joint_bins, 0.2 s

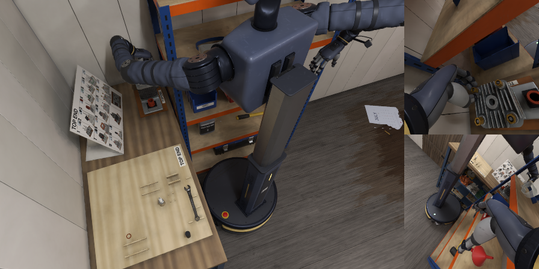R joints 72 143 -118 115 124 -70 -132, 18 -468 242, 0 0 -100, 13 99 0, 96, tips 15 -12 123, 21 106 124, 4 106 125, -13 107 122, -28 104 102. L joints 66 28 -73 43 109 -74 -89, 626 204 188, 0 1 -100, 6 100 1, 14, tips 15 -29 124, 24 -60 125, 6 -58 125, -10 -43 56, -22 -42 51. Torso joints 931. Base. Camera -430 560 1135, 47 -30 -83, -59 -81 -4

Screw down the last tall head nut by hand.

128 127 128 127 129 127 128 255 128 128 128 128 128 128 128 128 128 128 128 128 128 128 128 121 153 122 178 113 178 207 90 128 132 128 128 125 128 128 124 128 128 129 130 128 129 130 128 128 128 128
